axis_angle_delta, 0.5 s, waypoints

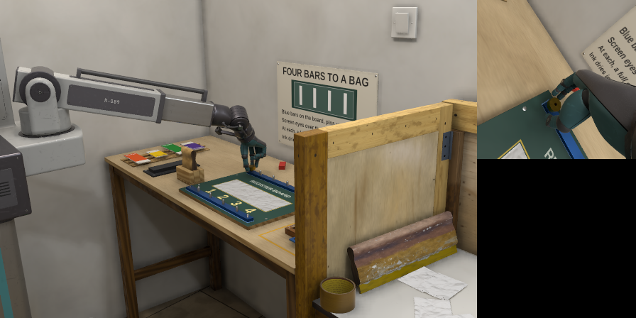R 720 -101 42, -1 -1 -100, 88 47 -1, 40, tips 15 20 122, 24 75 123, 7 75 123, -9 32 79, -18 32 70. Base. Camera -360 -1633 645, 53 79 -29, 82 -57 -4

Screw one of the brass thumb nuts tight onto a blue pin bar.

position: 0.1 0.0 0.1; rotation: 0.01 0.00 1.00 56.6; thumb: 0.0 0.0 0.0; index: 0.0 0.0 0.0; middle: 0.0 0.0 0.0; ring: 0.0 0.0 -0.1; little: 0.0 0.0 0.1
base: 0.0 0.0 0.0
